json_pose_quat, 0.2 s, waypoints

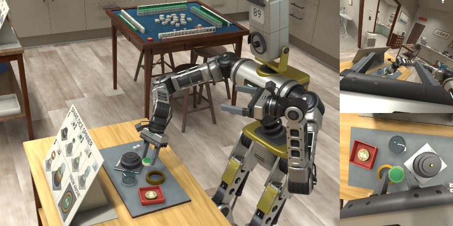R 520 -136 88, 34 6 -94, 18 -98 0, 43. L 399 172 467, 44 -90 -7, -89 -44 13, 110. Base. Camera 1347 1124 1155, -52 -70 -49, -81 58 3
{"right": {"position": [0.520, -0.136, 0.088], "rotation": [0.016, -0.981, -0.087, -0.173], "gripper": 0.043}, "left": {"position": [0.399, 0.172, 0.467], "rotation": [0.400, 0.645, -0.345, 0.553], "gripper": 0.110}, "base": [0.000, 0.000, 0.000]}

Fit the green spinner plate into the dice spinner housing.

{"right": {"position": [0.530, -0.183, 0.097], "rotation": [0.008, -0.984, -0.039, -0.174], "gripper": 0.038}, "left": {"position": [0.399, 0.171, 0.467]}}
